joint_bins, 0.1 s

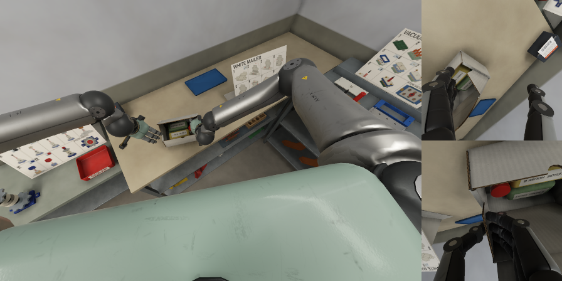R joints 80 16 -123 102 -32 -66 68, 583 -21 132, 78 8 -62, -3 99 10, 0, tips 0 -14 144, 23 -2 143, 0 1 144, -23 5 146. L joints 78 52 -93 123 -74 -43 23, 529 232 210, 51 6 -86, 58 71 39, 126, tips 0 76 145, 23 -74 147, 0 -74 147, -23 -74 146. Torso joints 912. Base. Head -11 62. Camera 118 -10 770, 46 -9 -88, -18 -98 0

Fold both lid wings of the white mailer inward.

128 129 129 129 127 128 128 0 128 128 128 128 128 128 128 128 128 128 128 128 148 122 116 119 129 151 105 255 128 128 128 128 128 128 128 128 128 128 128 128 126 128 128 128 128 128
